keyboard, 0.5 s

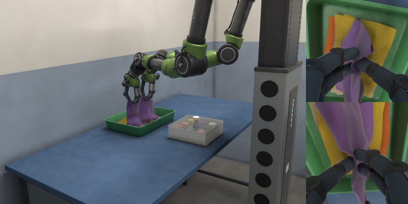R -49 397 1601, -13 99 -8, 78 5 -63, 0, tips 0 -10 147, 12 4 148, -12 6 148. L -122 397 1502, -4 100 3, -84 -5 54, 0, tips 0 6 143, 12 -6 145, -12 -6 145. Base. Camera 555, -1 26 97, 100 3 0

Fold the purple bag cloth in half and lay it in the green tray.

R> a22 f25 w16 l1 L> a21 f26 w16 k1 l1
